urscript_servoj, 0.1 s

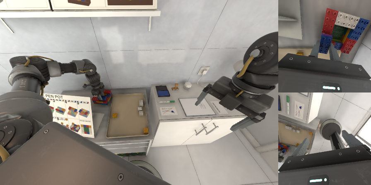R joints 135 24 -103 128 -68 36 -133, 381 -145 404, 0 0 -100, -51 -86 0, 110. L joints 89 64 -110 90 -69 0 40, 468 520 93, 0 0 -100, 97 25 0, 30. Torso joints 753. Base. Camera 124 32 688, 63 27 -73, 39 -92 0
servoj([2.3600, 0.4198, -1.7925, 2.2418, -1.1860, 0.6284, -2.3173]) # right
rq_move(0) # right
servoj([1.5509, 1.1238, -1.9227, 1.5755, -1.1985, -0.0080, 0.7022]) # left
rq_move(184) # left
set_torso([0.753])
set_base([0.000, 0.000, 0.0000])

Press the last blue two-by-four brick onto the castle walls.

servoj([1.5497, 1.1234, -1.9230, 1.5743, -1.1973, -0.0080, 0.7009]) # left
rq_move(210) # left
